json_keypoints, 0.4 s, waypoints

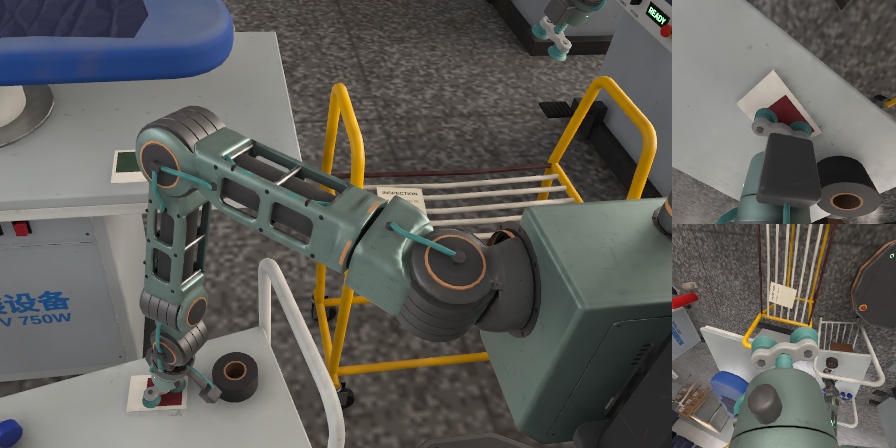R 525 -60 1065, 30 14 -94, -89 -33 -33, 40. L 279 609 534, 11 26 -96, 53 -83 -16, 0. Camera -370 479 1551, 71 -17 -69, -16 -98 7
{"right": {"points": [488.9, -77.1, 1177.8, 551.4, -50.1, 1074.5, 498.3, -69.6, 1054.7]}, "left": {"points": [266.6, 578.0, 649.4, 284.8, 600.3, 532.5, 274.2, 616.9, 535.8]}}

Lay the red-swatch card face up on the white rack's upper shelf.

{"left": {"points": [266.8, 577.8, 649.6, 295.8, 583.8, 529.5, 263.9, 633.7, 539.3]}}
